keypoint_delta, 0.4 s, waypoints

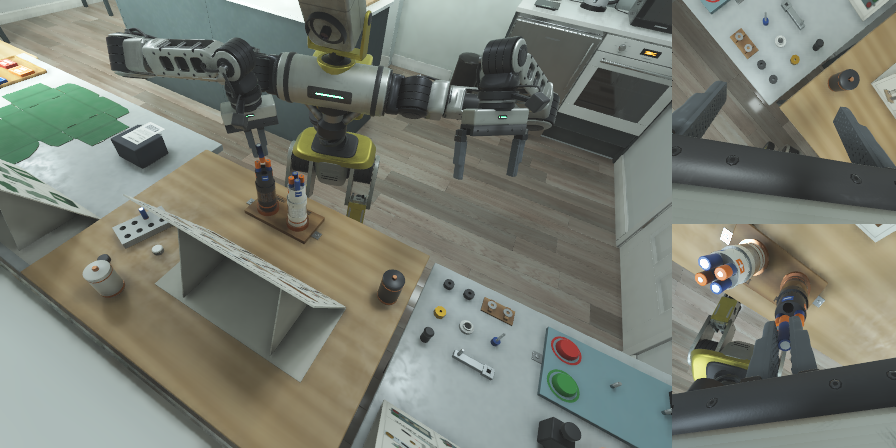R -147 471 631, 11 99 3, -96 11 -27, 13. L 336 400 509, 7 88 -47, -99 0 -16, 110. Base. Camera 704, 5 75 66, 100 -7 0

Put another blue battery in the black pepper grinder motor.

R499524499497500500507500503 L500500500
